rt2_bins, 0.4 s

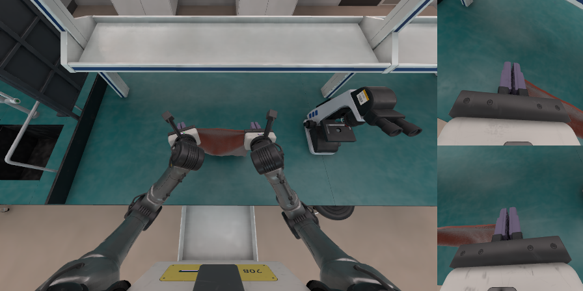R 480 -134 1201, 86 2 -51, 2 -100 0, 3. L 479 137 1201, 81 29 -52, 34 -94 0, 3. Base. Head 0 69. Camera 216 0 1692, 36 0 -93, 0 -100 0

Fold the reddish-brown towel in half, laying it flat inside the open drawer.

0 85 124 80 128 131 118 255 86 127 81 128 130 122 239 128 128 128 128 128
